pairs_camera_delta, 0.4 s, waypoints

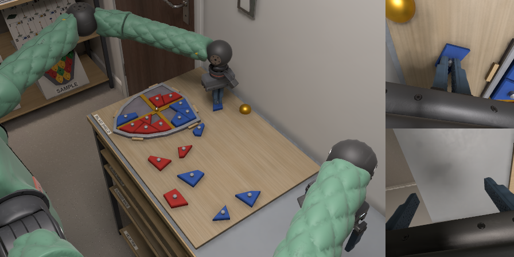R 295 212 939, 1 71 70, -59 -56 58, 110. L 91 -105 1595, 1 71 70, -93 26 -26, 8. Base. Camera 1084, -1 -71 -70

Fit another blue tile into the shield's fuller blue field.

R: position x=+0 y=+0 z=+0 | L: position x=-1 y=-17 z=-17 rotation rx=+0.0 ry=-0.4 rz=-0.3 grip=-8 | base forward=+0 left=+0 turn_left=+0.0
